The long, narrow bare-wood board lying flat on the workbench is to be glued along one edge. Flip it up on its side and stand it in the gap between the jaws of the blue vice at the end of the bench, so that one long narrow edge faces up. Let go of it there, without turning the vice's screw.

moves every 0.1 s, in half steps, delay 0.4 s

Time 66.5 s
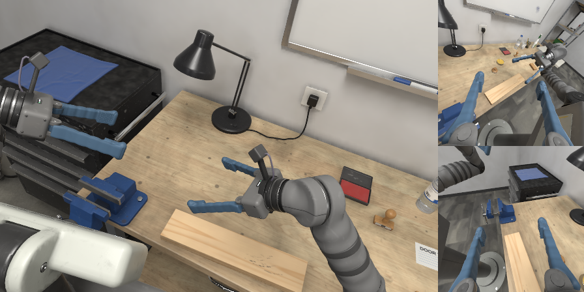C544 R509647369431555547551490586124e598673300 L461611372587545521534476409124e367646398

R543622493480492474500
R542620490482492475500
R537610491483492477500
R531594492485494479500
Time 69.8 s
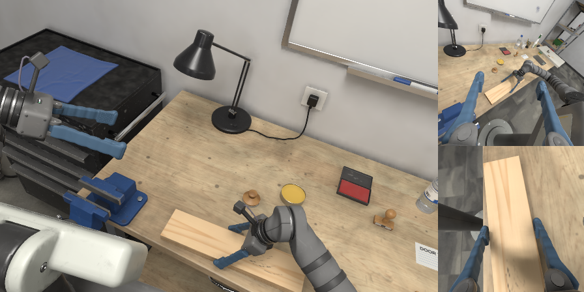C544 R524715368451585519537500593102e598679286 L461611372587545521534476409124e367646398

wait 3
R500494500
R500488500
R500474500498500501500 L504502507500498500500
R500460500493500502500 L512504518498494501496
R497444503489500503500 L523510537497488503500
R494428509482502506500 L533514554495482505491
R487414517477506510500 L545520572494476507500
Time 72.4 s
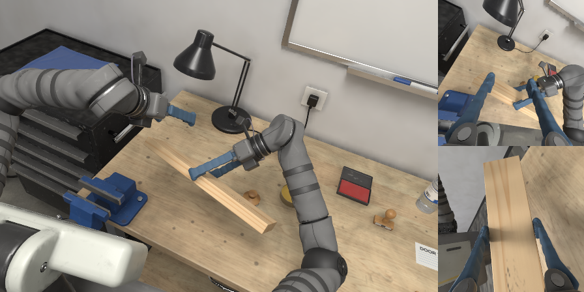C544 R501671401418555487543576549102e574673338 L486631410536571560593477472077e390614400

R450494572472522534500 L506534508489456511494e562444475
R450496570472522534500 L505534505488456513500e565450474
R450498570474524535500 L503534505486456513494e567458474
R451498566476522535500 L501532502488458513500e566468478
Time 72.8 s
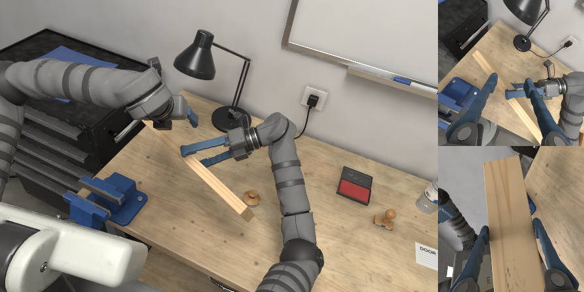C544 R493668413408537491533590529102e564679344 L488637413514578561599483498064e400603397

R457498561479522534500 L501532502489460511495e561476479
R463498552482518528500 L502528501489464510500
R470498542486516523500 L502524501492470508500
R478498529492510516500 L500516500494476507500
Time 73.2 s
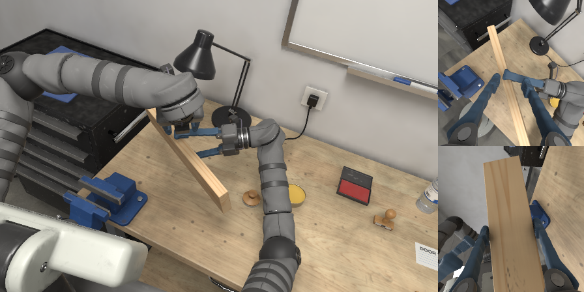C544 R484668425401517498517598511102e552684347 L488642414493582556597492524052e411595393

R484500521495508511500 L500512500497484505500
R493498513496504507500
hold
hold
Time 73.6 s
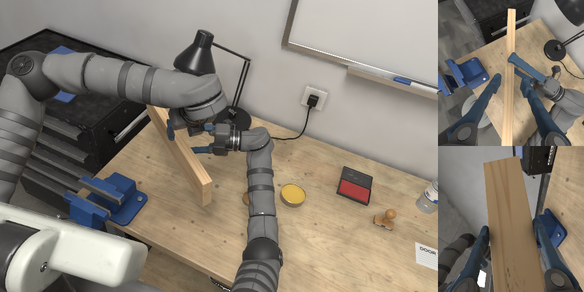C544 R479668432400503506503600501102e544689348 L489647414478584549591499542047e419593390

hold
L497506503
L493516511
L486530521499498498500
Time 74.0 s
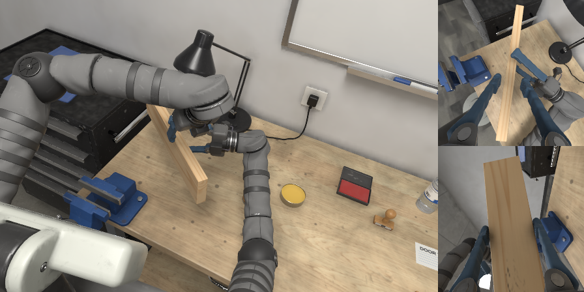C544 R478668434400500508500600500102e542689348 L489648414476585547589500545047e421593390

L482542530
L478546536
L478544536
L481538534
L484532531
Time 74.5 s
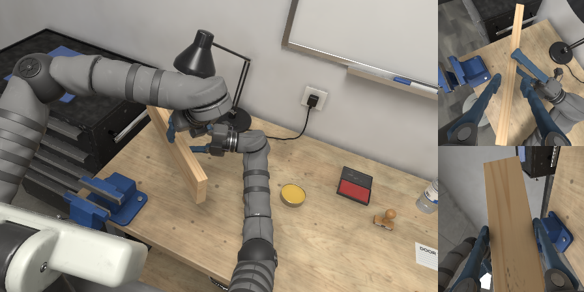C544 R478668434400500508500600500102e542690348 L487651416476585547589500546047e419596392

L487524526
L490516516
L495508509
hold
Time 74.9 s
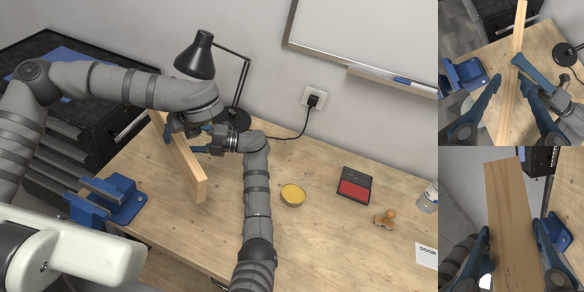C544 R478668434400500508500600500102e542690348 L484658422476585547589500546047e416601395

hold
L500500500500500500460
L500500500500500500460
L500500500500500500460
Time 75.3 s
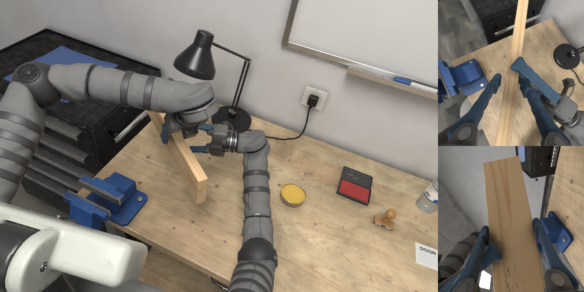C544 R478668434400500508500600500102e542690348 L482660425476585547589500546047e415603396

hold
L500500500500500500460
L500500500500500500472
hold
hold
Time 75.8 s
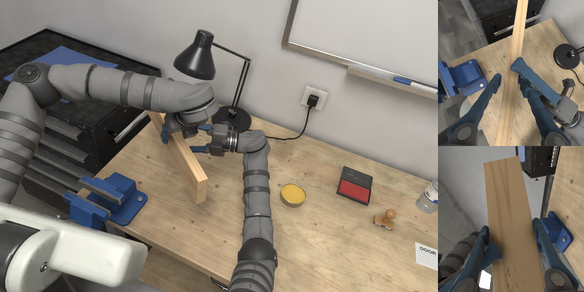C544 R478668434400500508500600500102e542690348 L483661425476585547589500546038e415603396

R498500499500500500522
hold
hold
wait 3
R508502500
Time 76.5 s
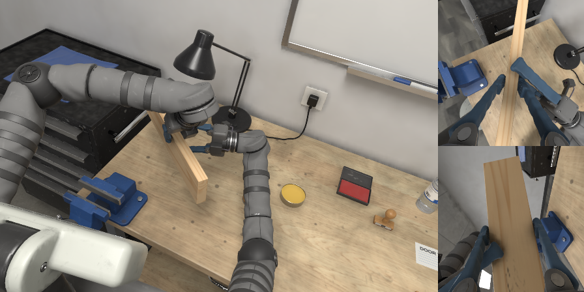C544 R478668434400500508500600500102e542689348 L482661425476585547589500546027e415603396

R518500503
R537500508 L499496498
R557500511 L494494492502498501500
R576500516 L485494486502494501500
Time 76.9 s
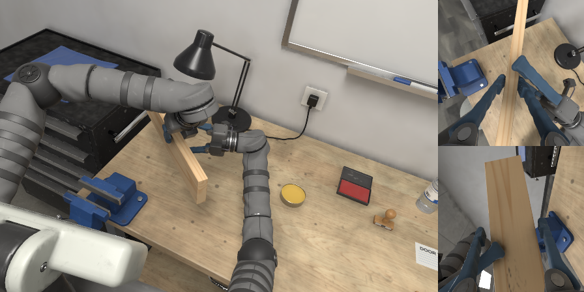C544 R478668434400499508499600500124e542689348 L482661425476585546589500546027e414603396

R590500518 L475494479502490501500
R594500521 L465492470500486500500e479476492
R594498519 L452490462500482500500e472470488
R584498518 L441488451500478500500
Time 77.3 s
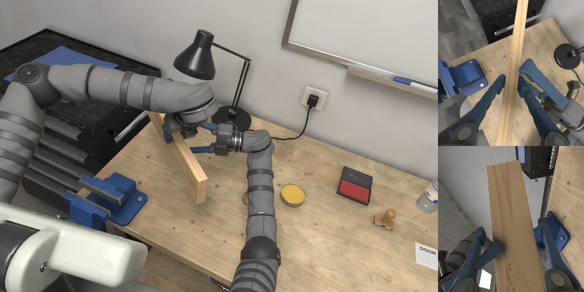C544 R484668435400499508499600500124e547686349 L482661425476585546588500547027e414603396

R576500516 L429488442499474502500
R560500514 L420486435499470502500e454470488
R545500508 L412486427499466502500e448466484
R530498506 L407488423500464500500e442472485
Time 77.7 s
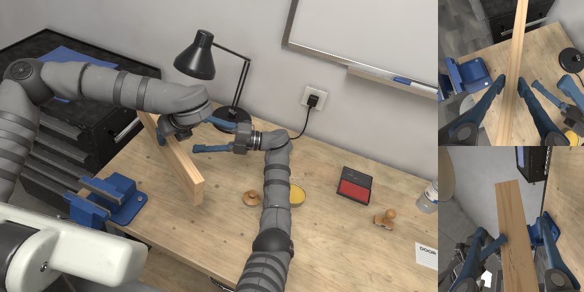C544 R500668438400499508499600500124e553676351 L475660420472585544584499554027e409599395

L403494420500462500500e440478486
R506500502 L405498423498464501500e440480484
L408502426499466502500e442484485
L417504432499468502500e447494490
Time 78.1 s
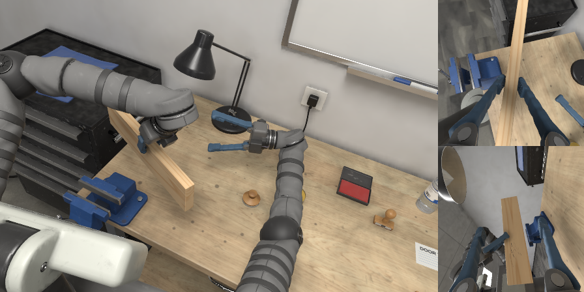C544 R510668440400499508499600500124e554668354 L462658409465585539573499568027e401595393

L427506441499472502500e452504495
L439508451498476501500e460504496
L451508460498482501500e467498491
L461508469499486502500e475494491
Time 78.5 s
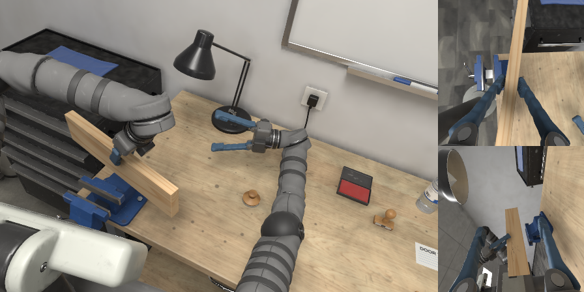C544 R511668440400499508499600500124e554667354 L446658397458585531558499581027e391593391

L473504478499490502500e483494493
L483502485e491498495
L492500492500496500500e497498497
hold
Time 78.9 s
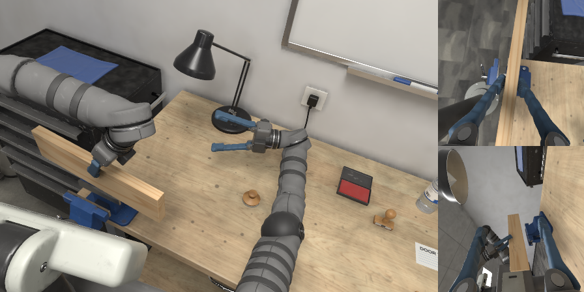C544 R511668440400500508500600500124e554667354 L436660389454586525547500588027e384593390

hold
L500498500501500502500
hold
hold
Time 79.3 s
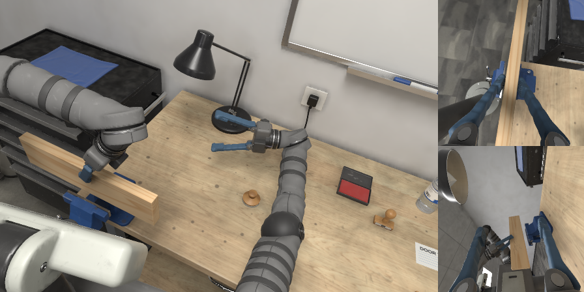C544 R511668440400500508500600500124e554667354 L433661387453585523543500590027e383593390

L502500499
L502506499
L502518499499500502500
L502532499
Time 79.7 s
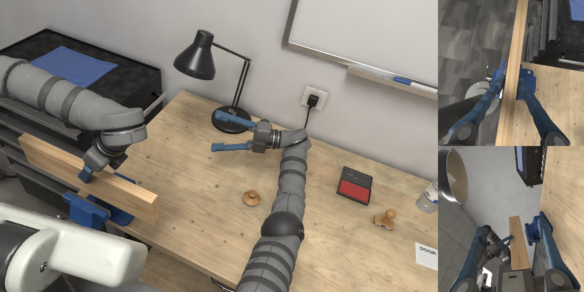C544 R511668440400500508500600500124e554667354 L433661387453585523543500590027e383593390

L502546499
L502554499
L500560500
L500562500
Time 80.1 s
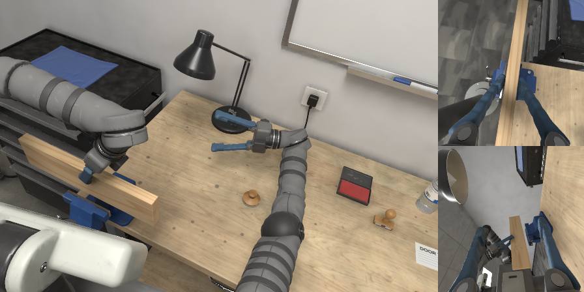C544 R511668440400500508500600500124e554667354 L433663387453585523543500590027e384595391

L500560500
L500554500
L501542498
L501532498
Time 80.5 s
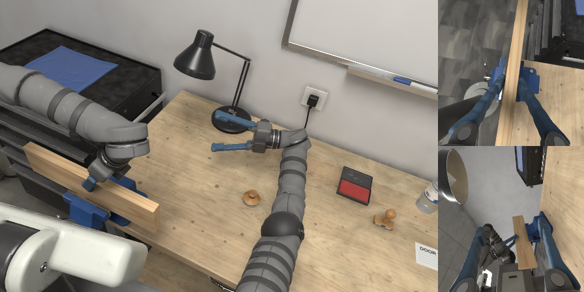C544 R511668440400500508500600500124e554667354 L433672386452585523543500590027e386602395

L501520498
L500512500
hold
L500506500
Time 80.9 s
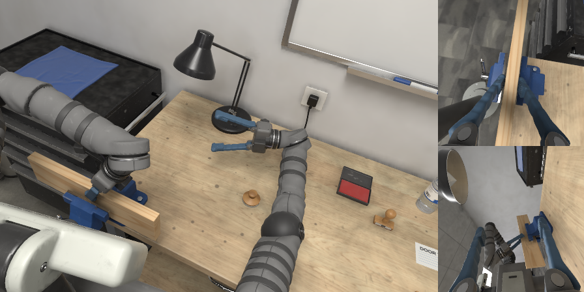C544 R511668440400500508500600500124e554667354 L433682387452585523543500590027e387608398

hold
hold
L500498500500500500500
hold
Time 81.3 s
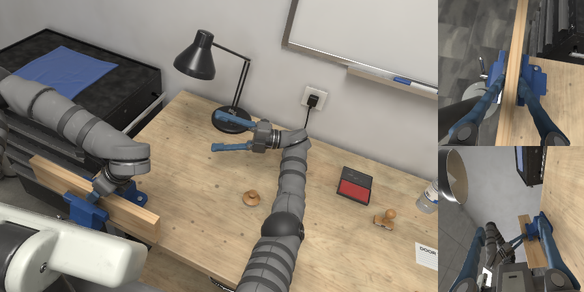C544 R511668440400500508500600500124e554667354 L433683386452585523543500590027e388608398

hold
hold
hold
hold
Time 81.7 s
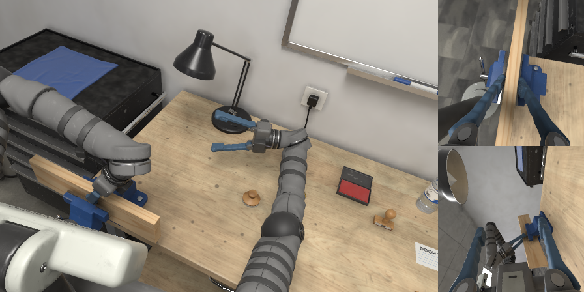C544 R511668440400500508500600500124e554667354 L433683386452585523543500590027e388608398

hold
hold
L500498500500500500526
L500500500
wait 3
L502496501
L504490499
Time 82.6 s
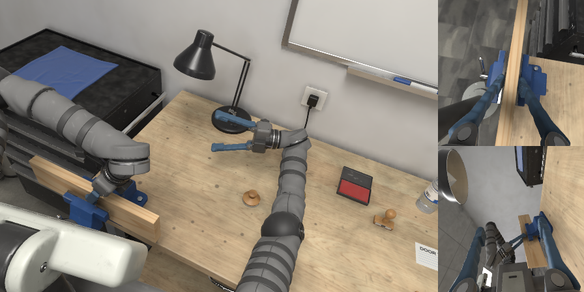C544 R511668440400500508500600500124e554667354 L433683386452585523543500590052e388608398

L509472496498498499500
L517448492
L523420490
L528400487
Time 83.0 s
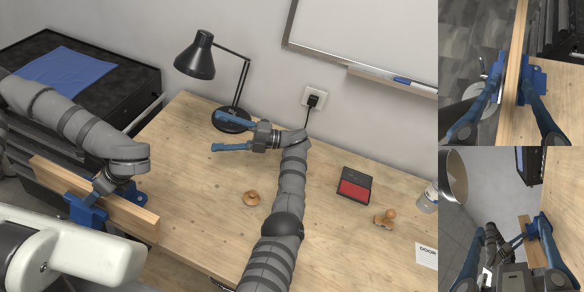C544 R511668440400500508500600500124e554667354 L433682386452585523543500590053e388608398

L528394487
L528400487
L523418490
L517440490
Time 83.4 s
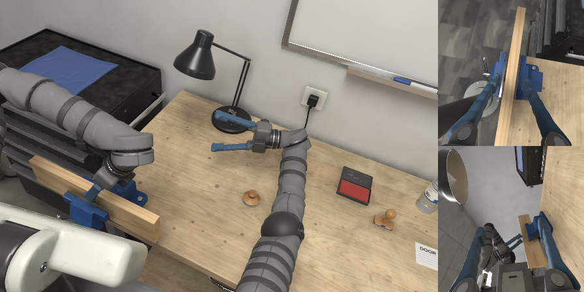C544 R511668440400500508500600500124e554667354 L437671385452585522542500591053e389600395

L510464494e508466479
L505482497
hold
hold
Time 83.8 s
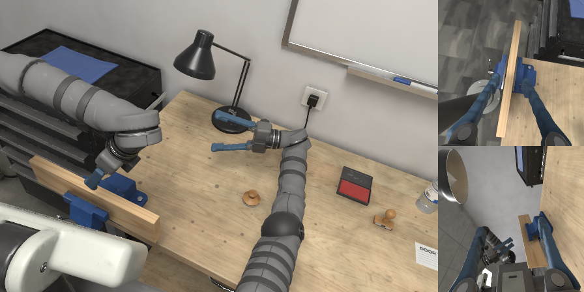C544 R511668440400500508500600500124e554667354 L441657383452585522543501591053e392590389

hold
hold
hold
hold
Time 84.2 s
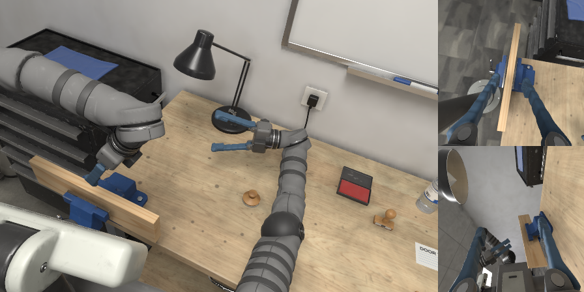C544 R511668440400500508500600500124e554667354 L442654383452585522542501591053e392587388

hold
hold
hold
hold
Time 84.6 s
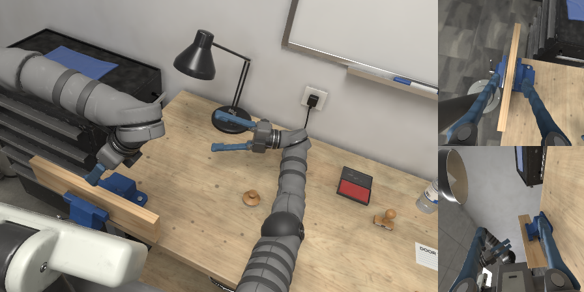C544 R511668440400500508500600500124e554667354 L442654383452585522542501591053e392587388

hold
hold
hold
hold
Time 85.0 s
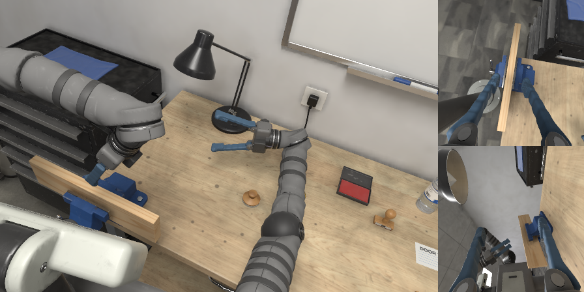C544 R511668440400500508500600500124e554667354 L442654383452585522542501591053e392587388

done
